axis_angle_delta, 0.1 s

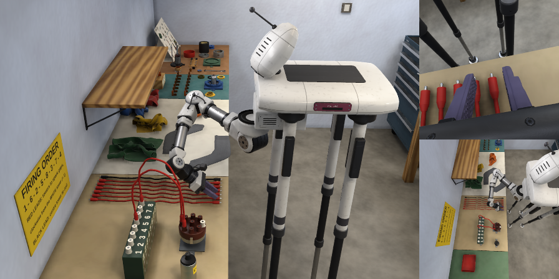R 398 77 57, -76 0 -65, -1 100 1, 36. Base. Camera 344 1630 1202, 4 -87 -49, -100 -5 0

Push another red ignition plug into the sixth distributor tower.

position: -0.1 0.1 -1.2; rotation: -0.29 0.96 0.00 0.5; gripper: 2.0
